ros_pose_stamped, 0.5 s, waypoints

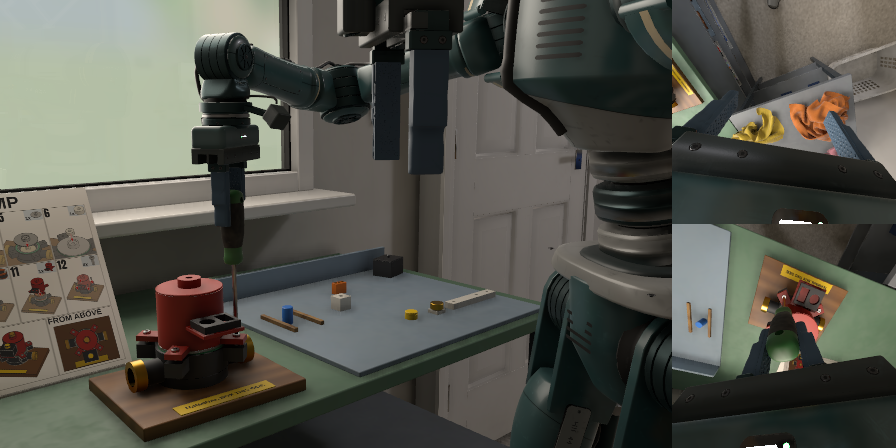R 482 -164 250, -1 0 -100, 42 91 0, 31. L 345 282 365, 0 0 -100, 0 100 0, 110. Base. Camera 451 739 393, -12 -98 -17, -99 13 0
right_pose: {position: {x: 0.4819, y: -0.1637, z: 0.2504}, orientation: {x: -0.214, y: -0.977, z: 0.000, w: 0.003}}
right_gripper: {position: 0.0309}
left_pose: {position: {x: 0.3451, y: 0.2824, z: 0.3648}, orientation: {x: 0.000, y: 1.000, z: 0.000, w: 0.000}}
left_gripper: {position: 0.1100}
base: {forward: 0.0000, left: 0.0000, turn_left: 0.000}

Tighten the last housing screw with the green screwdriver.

right_pose: {position: {x: 0.4762, y: -0.1654, z: 0.2523}, orientation: {x: -0.733, y: -0.680, z: -0.001, w: 0.001}}
right_gripper: {position: 0.0219}
left_pose: {position: {x: 0.3452, y: 0.2823, z: 0.3648}, orientation: {x: 0.000, y: 1.000, z: 0.000, w: 0.000}}
base: {forward: -0.0003, left: 0.0001, turn_left: 0.000}
